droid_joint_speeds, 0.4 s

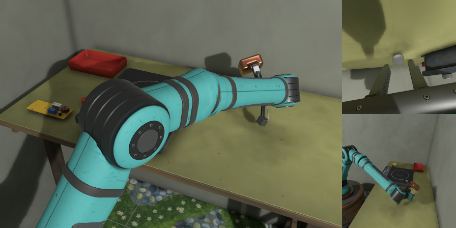R joints 3 32 79 60 75 -106, 970 141 31, 10 83 -55, -99 12 0, 36. Base. Camera 175 -365 639, 57 56 -59, 71 -70 1

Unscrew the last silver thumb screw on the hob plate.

[-0.10, -0.38, 0.27, -0.32, -0.99, 1.02, 0.67, 0.000, 0.000, 0.000]
